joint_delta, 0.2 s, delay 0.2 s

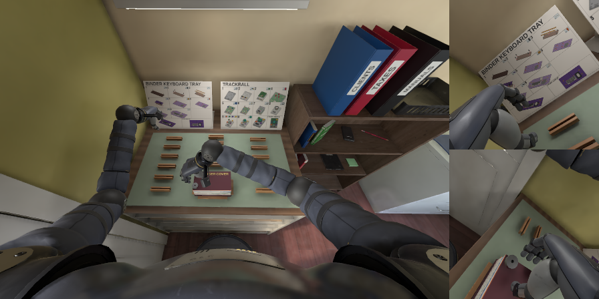R joints 39 6 -66 92 49 -72 -21, 394 126 109, 0 -10 -100, 2 99 -10, 48, tips 15 15 124, 21 78 125, 4 79 125, -12 79 121, -27 81 109. L joints 31 21 -4 79 23 -62 -1, 681 339 169, 17 0 -98, -98 1 -17, 48, tips 15 -15 124, 24 -78 126, 6 -78 126, -10 -40 66, -21 -39 59. Torso joints 864. Base. Head 0 54. Camera 123 0 715, 58 0 -81, 0 -100 0

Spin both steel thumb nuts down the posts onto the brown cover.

R460542479604462483556499t500501500i500500500m500499499r500500501l500500500 L502499499495500502499501t500500500i500500500m500500500r500500500l500501499
